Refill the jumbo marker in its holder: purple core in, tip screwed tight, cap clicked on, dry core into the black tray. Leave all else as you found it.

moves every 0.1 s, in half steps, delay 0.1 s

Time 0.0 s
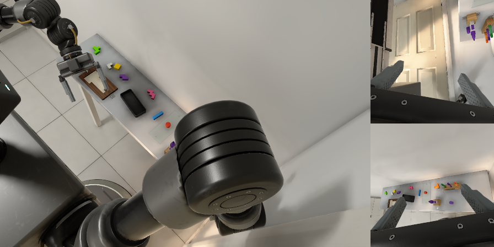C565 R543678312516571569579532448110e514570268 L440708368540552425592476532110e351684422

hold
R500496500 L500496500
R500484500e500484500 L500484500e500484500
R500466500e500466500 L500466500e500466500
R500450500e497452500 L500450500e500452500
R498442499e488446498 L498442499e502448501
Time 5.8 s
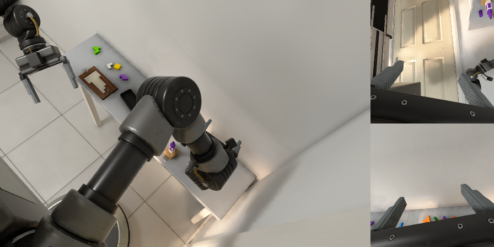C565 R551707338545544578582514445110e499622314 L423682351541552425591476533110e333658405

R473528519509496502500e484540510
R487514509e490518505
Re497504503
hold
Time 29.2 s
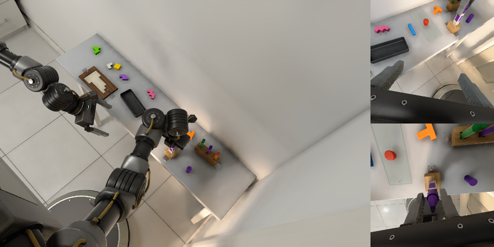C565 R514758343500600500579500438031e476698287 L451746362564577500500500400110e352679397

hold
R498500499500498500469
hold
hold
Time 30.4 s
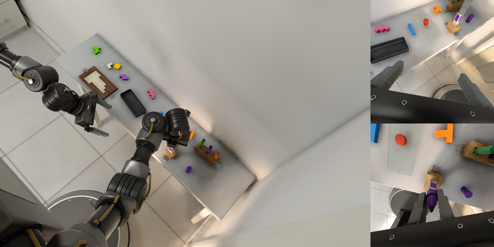C565 R514758343500600500600500493021e477701282 L451746362564577500500500400110e352679397

R500500500502384501500
R500500500502384501500
R500500500503386500500
R500500500503384500500
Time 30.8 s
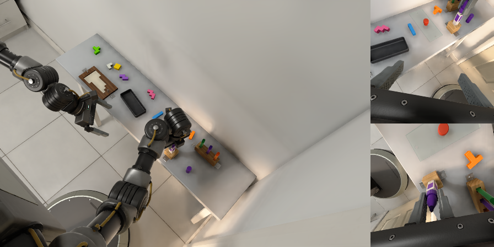C565 R514758342500600500574501567021e477704277 L451746362564577500500500400110e352679397

R500500500502384501500
R500500500500386500500
R500500500500384500500
R500500500502384501500
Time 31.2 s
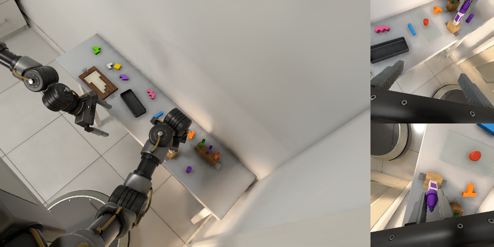C565 R514758342500600499502501600021e477705275 L451746362564577500500500400110e352679397

R500500500502386501500
R499500502502384501500
R499500502502384501500
R499500502502384501500
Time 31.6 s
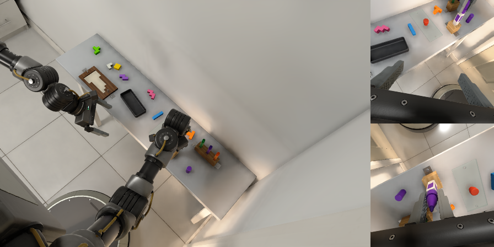C565 R514758342500600500423500564021e477706274 L451746362564577500500500400110e352679397

R499500502502384501500
R499500502502384501500
R499500502502386501500
R500500500500386500500
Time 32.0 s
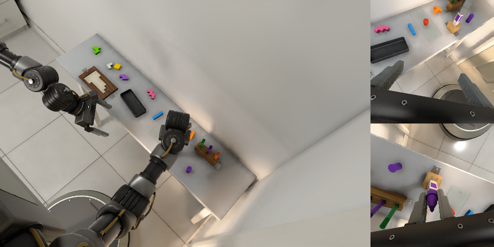C565 R514758343500600500400500498021e478705275 L451746362564577500500500400110e352679397

R500500500500384500500
R500500500500384500500
R500500500500384503500e524482518
R500500500499386502500
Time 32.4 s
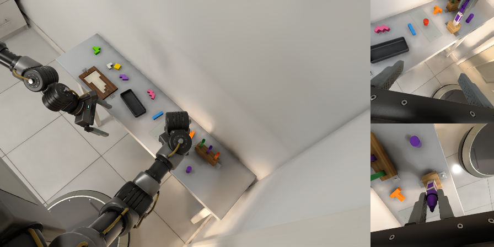C565 R514758343500600500432500427021e481702278 L451746362564577500500500400110e352679397

R500500500500384500500
R500500500500384500500
R500500500500386503500e523482510
R500500500500384503500e516488506
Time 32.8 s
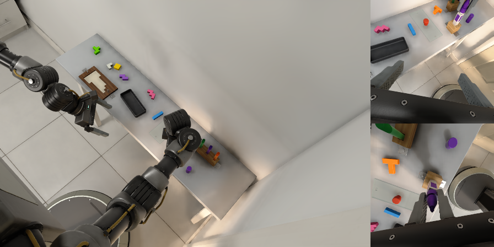C565 R514758343500600500506500400021e487698281 L451746362564577500500500400110e352679397

R500500500502384501500e504498501
R500500500501384498500e500502500
R499500502500384500500e498502499
R499500502500408500500
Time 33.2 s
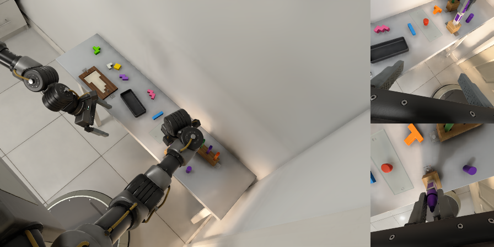C565 R514758343500600500576500435021e488698281 L451746362564577500500500400110e352679397

R500500500502450501500
hold
L500500500
hold
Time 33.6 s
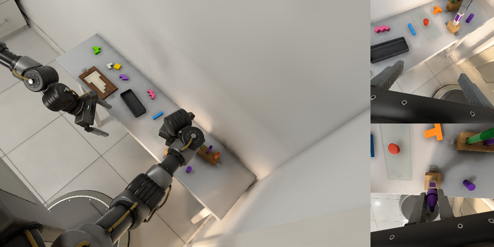C565 R514758343499600500588501453021e489697281 L451746362564577500500500400110e352679397

hold
R500498500501500498500e489508498
R500494500503500497500e483514496
R498488499508500494500e472522486
R498482499513500488500e467530474
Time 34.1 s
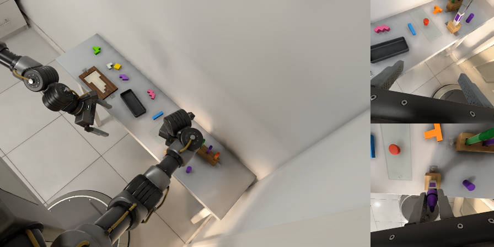C565 R514757343501600503588500453021e485700280 L451746362564577500500500400110e352679397

R500476500520500483500e466538457
R500474500524502478500
R501474498527502478500
R500476497524502481500
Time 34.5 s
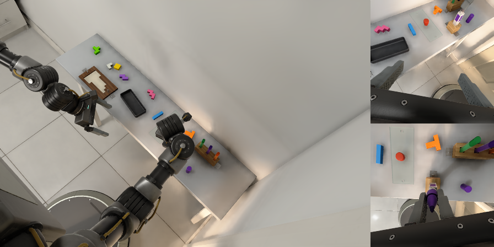C565 R514752343515597518587495452021e481707270 L451746362564577500500500400110e352679397

R500482500517500486500
R499488502511500491500
R499496502507500495500
hold
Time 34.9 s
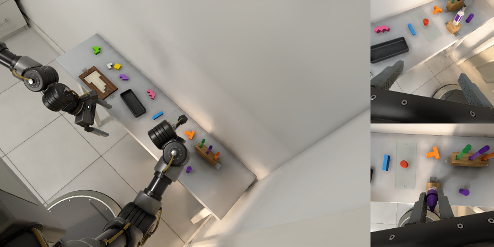C565 R514749343522594526587493451021e484709262 L451746362564577500500500400110e352679397

R500500500
hold
hold
B501500496
B503500484
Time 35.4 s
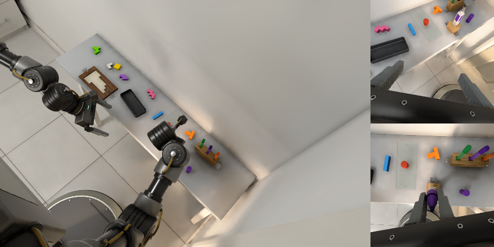C565 R514749342522594527587494451021e484709262 L451746362564577500500500400110e352679397

B507500467
R504500498 L504500498 B511500451
R505502497 B514499439
R505502496 B515499431
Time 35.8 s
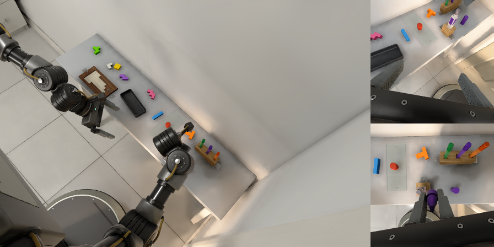C565 R523749332525594525581493442021e486709253 L463746358564577493489500401110e372679404

L503500499 B516499427
B516499432
B514499438
B511499450
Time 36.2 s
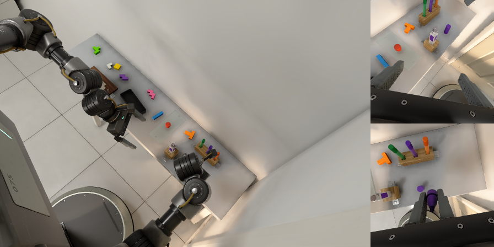C565 R541749306530594519567494426021e487709240 L488746345561577479468500405110e406679410

B508500466
R497498501 B504500484
R496498505 L495498502
hold
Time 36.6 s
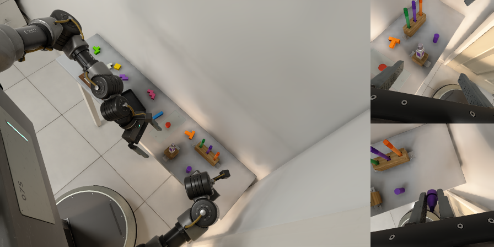C565 R546749298531594517562494421021e487709235 L495746340559577475461500408110e417679410

hold
hold
hold
hold
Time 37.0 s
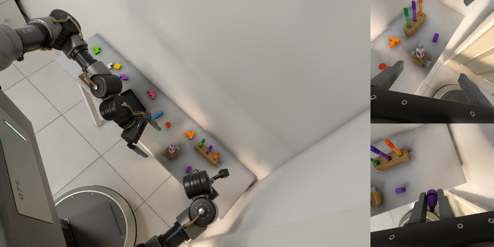C565 R545749298531594516562494422021e487709235 L494746340559577475462500408110e416679410

hold
hold
L510504501501494498460
L524508504499484496460
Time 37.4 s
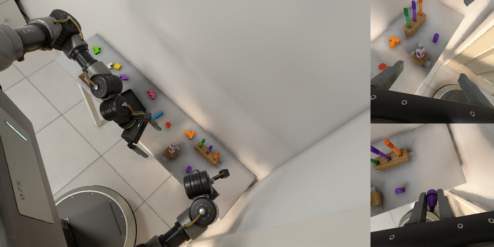C565 R545749298531594517562494422021e487709235 L494746340559577476462500408110e416679410

L544516506498472493460
L559522512497462491460
L566526512497464489460
L561526508497472491460
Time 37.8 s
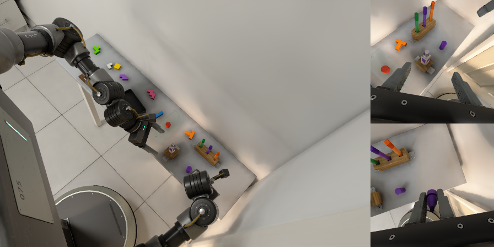C565 R545749298531594517562494422021e487709235 L504749342567573487481500402068e418687403

L552526503500484494500e529524465
L544524500e530512474
L530518498501498498500
L520510498
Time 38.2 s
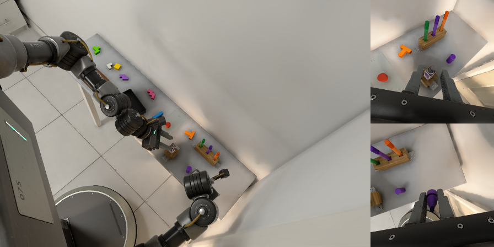C565 R545749298531594517562494422021e487709235 L514755343570571494491500400035e423690397

L507504498
hold
hold
L500500500
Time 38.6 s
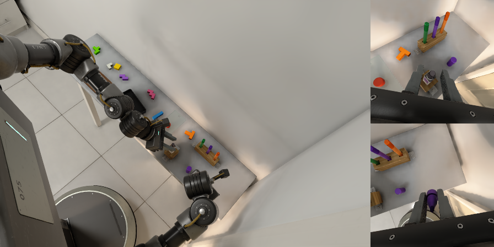C565 R545749298531594517562494422021e487709235 L516755342571571494491500400035e424691397

hold
L502500501500500500465
L504500501
L504500501
hold
L502498501
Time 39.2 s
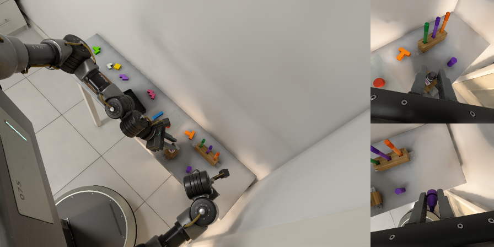C565 R545749298531594517562494422021e487709235 L516756343571571494491500400012e424691396

L500494500
L500482500
L500466500
L502446501
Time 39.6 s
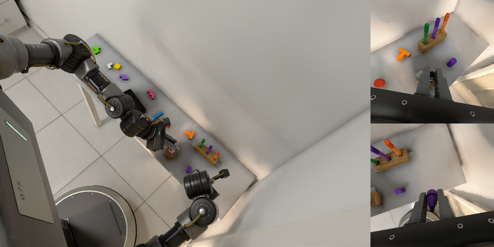C565 R545749298531594517562494422021e487709235 L516753343571570494491500400011e424690398

L500430500e509474522
L500420500e513468523
L500414500e518466521
L496422505504506501500
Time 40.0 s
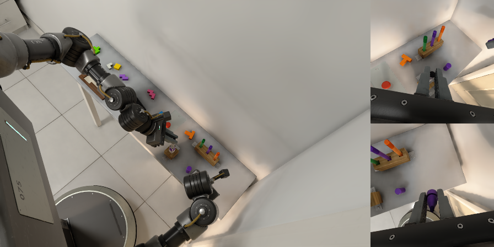C565 R545749298531594517562494422021e487709235 L516739343571570494491500400011e426684402

L492432512513516500500
L480456529527536501500
L466482545544558500500
L454504563558578498500
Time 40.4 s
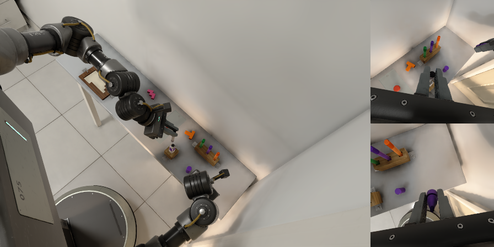C565 R545749298531594517562494422021e487709235 L514727346570571491475513404011e426675409

L445516568563590494500
L444520574565596490500
L442522573565598488500e432446547
L444524574564600486500e438446540
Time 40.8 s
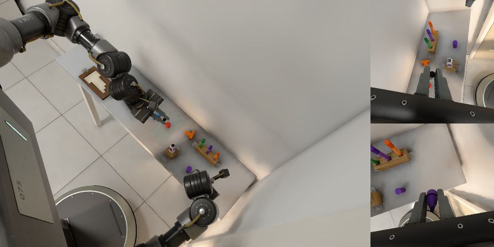C565 R545749298531594517562494422021e487709235 L503730360564574481429549449011e412665420

L444526572563600483500e441454531
L444536574560602478500e444464523
L444546574557602475500
L441556575556602472500
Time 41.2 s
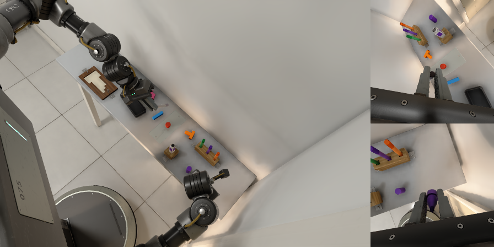C565 R545749298531594517562494422021e487709235 L492737375557577471428564528011e401657425

L442562573554602470500
L442566573551602467500
L444568574548604463500
L444568574547602461500e511500499
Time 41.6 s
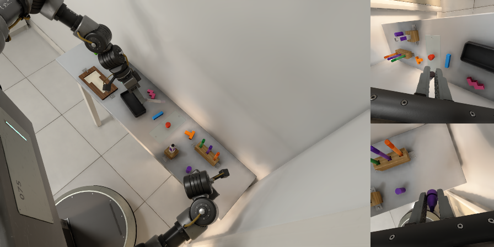C565 R545749298531594517562494422021e487709235 L480749390550578461483553583011e397656426

L444568574546602458500
L445564570542600457500
L446562566537594458500
L457548553529576465500
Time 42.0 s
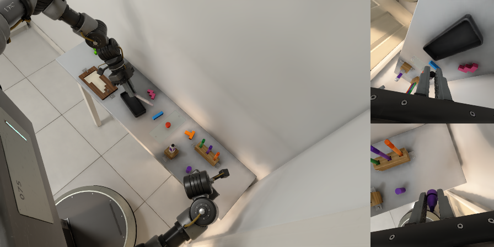C565 R545749298531594517562494422021e487709235 L469763404541577452555521581011e402658424

L470534539519554475500
L485518520511532485500
hold
L497502501
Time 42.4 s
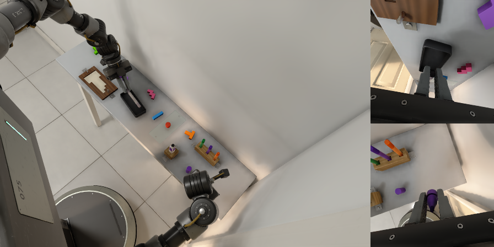C565 R545749298531594517562494422021e487709235 L463769411537577448581501558011e406660423

hold
L500500500500500500500
hold
L501504498
L503510499
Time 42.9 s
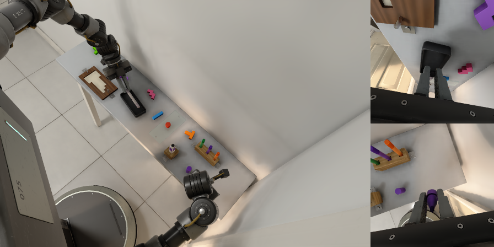C565 R545749298531594517562494422021e487709235 L463769411536577448581501558011e406661423

L505518497501500498500
L506526496501502498500
L506530496
L503530497
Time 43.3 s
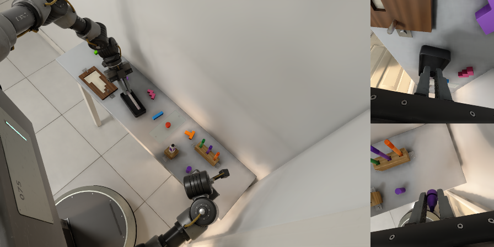C565 R545749298531594517562494422021e487709235 L464774411537577448582500557011e409665420

L501528498
L500524500
L500518500
L500510500
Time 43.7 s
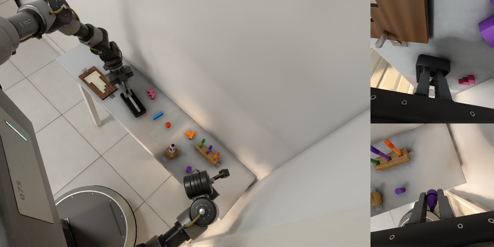C565 R545749298531594517562494422021e487709235 L464779411537577448582500557011e411670418

L501506498
hold
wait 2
L500500500500500500515
hold
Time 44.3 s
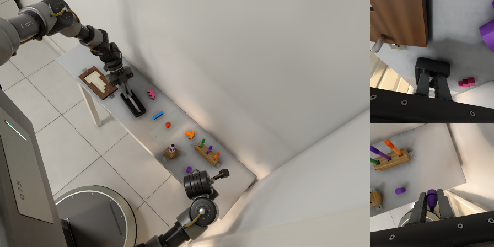C565 R545749298531594517562494422021e487709235 L464780410537577448582500557011e411670417

hold
hold
hold
hold
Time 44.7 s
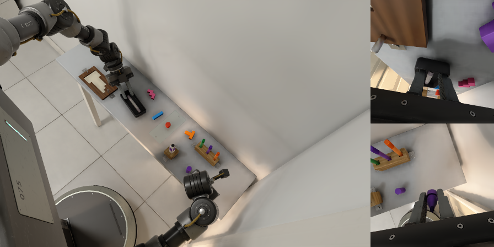C565 R545749298531594517562494422021e487709235 L464780410537577448582500557026e411671417

L500496500
L497492501
L497480503
L496462505
L499444504499498502500
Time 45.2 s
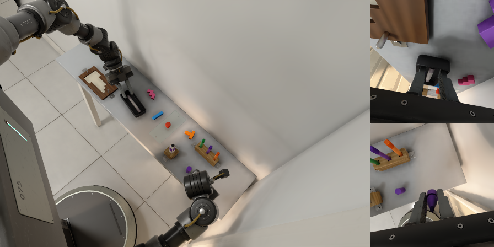C565 R545749298531594517562494422021e487709235 L464776411537577448582500557026e409667419

L501430503499494504500
L514428490494480511500
L532436475487464519500
L553448456480444529500
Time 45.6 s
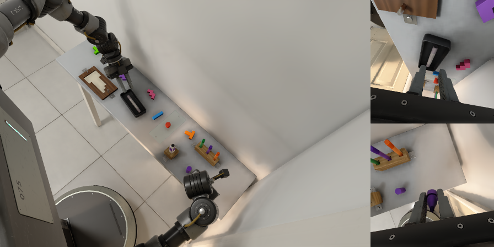C565 R545749298531594517562494422021e487709235 L467762409538578450573507568026e404656425

L570460441475426538500
L580466432471416543500
L582468431469412542500
L582468432468412540500e530510491
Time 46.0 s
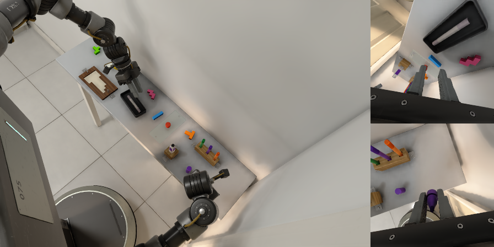C565 R545749298531594517562494422021e487709235 L481755397542580457523536590026e405656425

L582468431468410538500e542512489
L582468431467410535500e547516484
L580468432466410533500e551520479
L580470432465408530500e555524474
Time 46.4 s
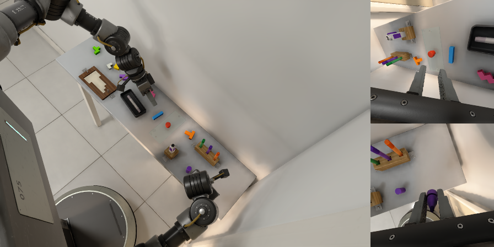C565 R545749298531594516562494422021e487709235 L498749383546582466458554573026e415659422

L582474432463406528500e563528469
L580482432461404527500
L579490434458402524500
L579498434457400521500
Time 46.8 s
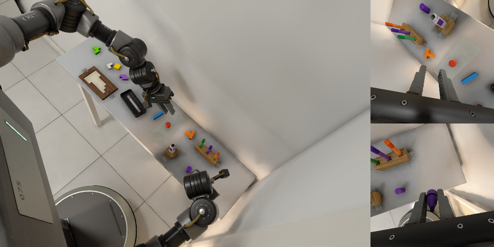C565 R545749298531594517562494422021e487709235 L514745370550583476417554514026e427666414

L579504434455398521500
L580504432454396518500
L579506434453396514500
L577506433452394511500
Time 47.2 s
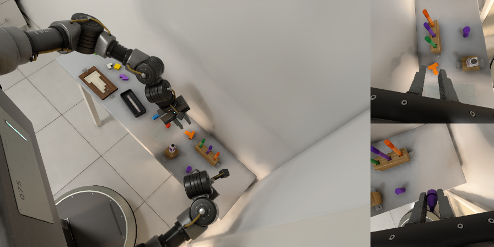C565 R545749298531594516562494422021e487709235 L530746357553584486428536441026e441676400

L577506435451396507500e555548405
L575506441456404504500
L568512449461418502500
L555522462472440501500
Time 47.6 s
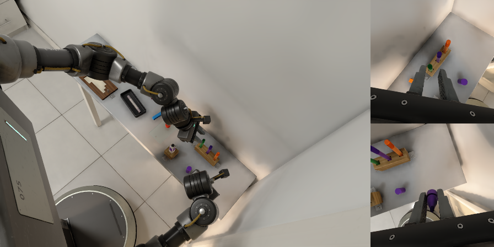C565 R545749298531594517562494422021e487709235 L545747345555583496481508402026e451685380

L546530477483464501500
L537534491492484499500
L530534499
L520530503501498498500
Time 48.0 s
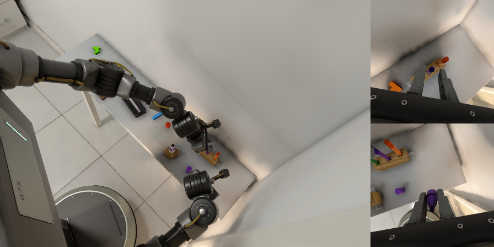C565 R545749298531594517562494422021e487709235 L553754341555583498498499400026e456687370

L514520503
L508512501
hold
hold
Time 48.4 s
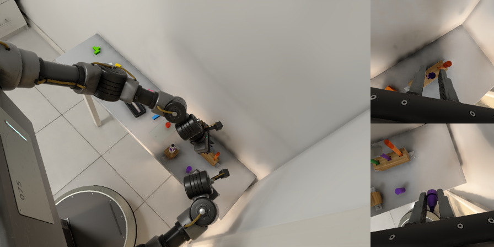C565 R545749298531594517562494422021e487709235 L555757341556583499499500400026e458686367

hold
L499500502500500500474
hold
hold
hold
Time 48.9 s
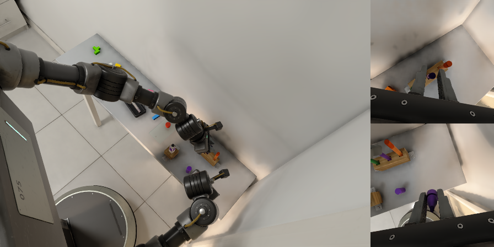C565 R545749298531594517562494422021e487709235 L555757342556583499499500400012e458686367

hold
hold
L500496500
L500492500
L500478500
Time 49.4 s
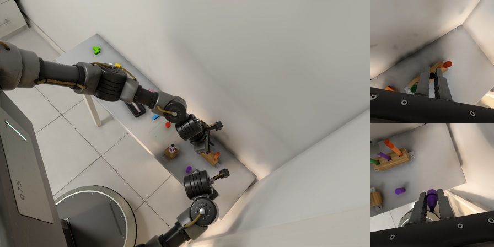C565 R545749298531594517562494422021e487709235 L555756342556583499499500400011e458686368

L500460500
L500440500e502484524
L500424500
L496418501
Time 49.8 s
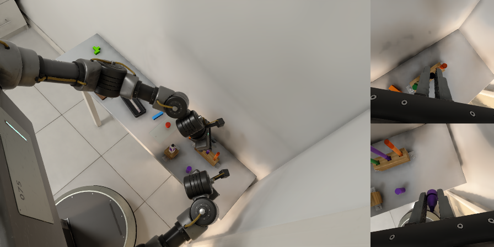C565 R545749298531594517562494422021e487709235 L555746342556583499499500400011e458684372

L490420499
L472430501
L448452504
L418474504500498500500
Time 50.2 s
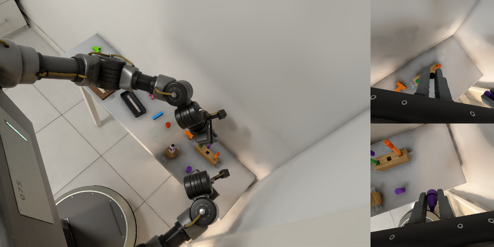C565 R545749298531594517562494422021e487709235 L550732342556583499499500400011e456684376

L395492505500496500500e439538532
L389502505e434538528
L391506505499496502500e437536523
L404506504e446530516
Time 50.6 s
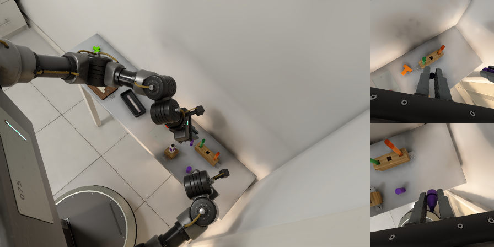C565 R545749298531594516562494422021e487709235 L529731343557582500501500400011e443691382

L423508502e460516518
L447508501e477500520
L468506500e489492520
L485504501e497492514
